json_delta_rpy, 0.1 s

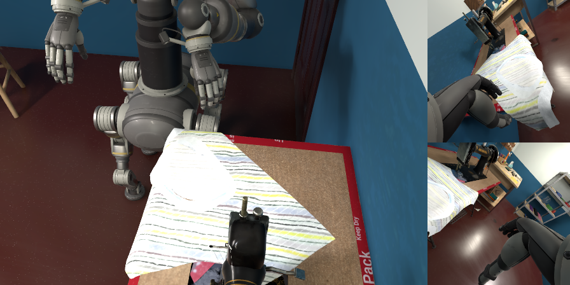R 557 -49 983, 0 0 -100, 100 0 0, 81, tips 13 -10 103, 18 89 104, 3 90 105, -11 90 102, -24 88 86. L 501 230 883, 0 0 -100, -90 -45 0, 42, tips 13 -14 104, 18 -68 106, 3 -69 105, -10 -68 102, -23 -70 92. Camera 1264 354 1472, -72 -9 -69, -13 99 1

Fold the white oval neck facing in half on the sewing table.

{"left": {"position": {"x": 12.7, "y": -12.2, "z": -9.1}, "rotation": {"roll": -0.1, "pitch": 0.2, "yaw": 2.6}, "grip": 0.53, "index": {"index_x": 0.0, "index_y": 0.0, "index_z": 1.0}}}
